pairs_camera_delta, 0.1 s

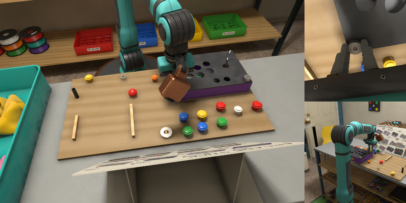R 81 -56 736, 6 66 75, 99 -15 5, 22. Camera 610, -6 -66 -75

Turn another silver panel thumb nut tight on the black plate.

position x=+1 y=+0 z=+0 rotation rx=+2.4 ry=+24.3 rz=+28.5 grip=-10
